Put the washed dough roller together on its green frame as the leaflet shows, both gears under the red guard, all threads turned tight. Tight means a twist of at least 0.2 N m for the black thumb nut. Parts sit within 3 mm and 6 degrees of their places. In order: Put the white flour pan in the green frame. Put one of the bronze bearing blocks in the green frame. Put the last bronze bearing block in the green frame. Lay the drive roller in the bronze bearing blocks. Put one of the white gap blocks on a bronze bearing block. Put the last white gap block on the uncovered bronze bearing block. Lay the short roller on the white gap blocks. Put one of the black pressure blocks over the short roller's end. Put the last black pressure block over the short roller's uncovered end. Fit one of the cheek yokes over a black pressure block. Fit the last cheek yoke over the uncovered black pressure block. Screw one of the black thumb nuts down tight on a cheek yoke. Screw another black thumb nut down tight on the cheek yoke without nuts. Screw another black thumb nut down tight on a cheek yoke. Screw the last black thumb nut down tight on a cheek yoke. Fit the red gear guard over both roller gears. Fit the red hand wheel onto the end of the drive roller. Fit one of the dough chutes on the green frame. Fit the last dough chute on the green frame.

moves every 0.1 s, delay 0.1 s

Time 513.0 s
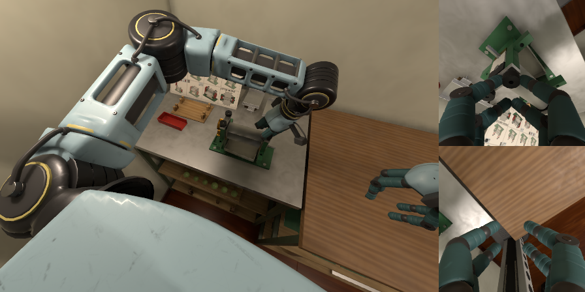C556 R596587270500600500552500414032t519476631i519524631m481524631r481475631e622551201 L540596330490595531405500469019t519516631i519481631m481492628r481507628e471533328 E529556

L502499500500532500500
L501499500500517500500
hold
hold
hold
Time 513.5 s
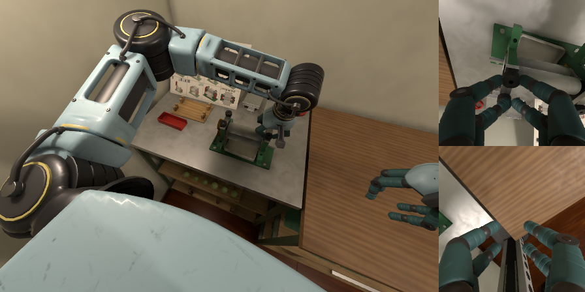C556 R596587270500600500552500414032t519476631i519524631m481524631r481475631e622551201 L542596330505594532401500515019t519516631i519481631m481492628r481507628e465534329 E529556

hold
Lt500494499i499511497
L498500500500499500500t500498500i500504499m500501500r500499500
L498500500500497500500t500501500i500499500m500499500r500501500
L498500500500494500500t500503499i500497500m500497500r500503500
L498499500500487500500t500505499i500495499m500494500r500506500
L497498499500478500500t500506500i500494500m500489502r500511502
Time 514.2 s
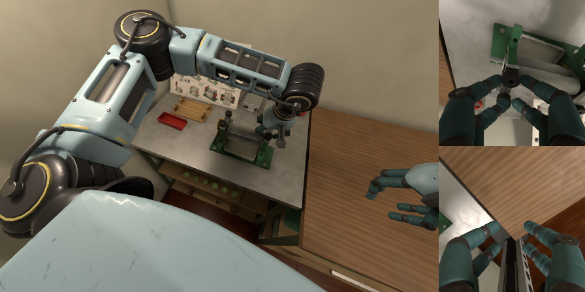C556 R596587270500600500552500414032t519476631i519524631m481524631r481475631e622551201 L542596330504594533401500512024t519519631i519479631m481491628r481508628e466534329 E529556

L495497498500460500500t500504501i500497500m500489503r500512503
L493496498500443500500t500501500i500501500m500491502r500510502
L492497496500430500500i500502500m500494502e526501491
L492498495500424500500r500504501e526503491
L492499493501421500500e523505492
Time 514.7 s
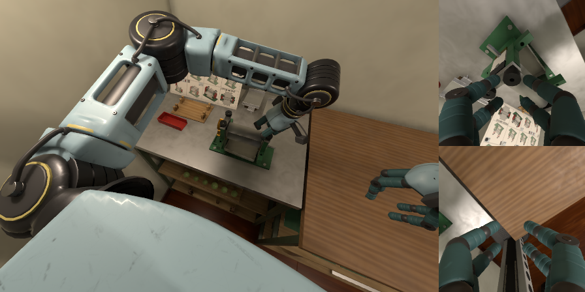C556 R596587270500600500552500414032t519476631i519524631m481524631r481475631e622551201 L540595329483595528414500449030t519523631i519477631m481479631r481521630e473534327 E529556

L493499492501420500500e518506494
L495499491501420500500m500499500
L497500491500420500500
L499500491500421500500
L501499491500421500500
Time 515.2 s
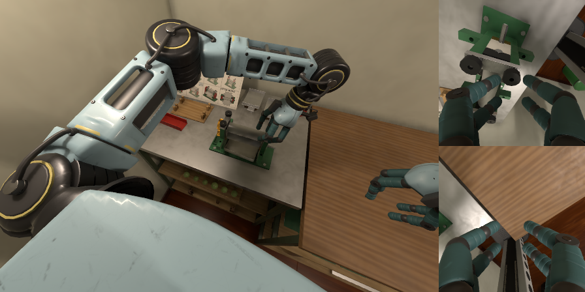C556 R596587270500600500552500414032t519476631i519524631m481524631r481475631e622551201 L538595326468595502495500400029t519523631i519477631m481477631r481523631e479536325 E529556

L503499492500421500500
L504499493500420500500e479501509
L505499495500420500500e473499510
L506499496499420500500e468494509
L507499498499420500500
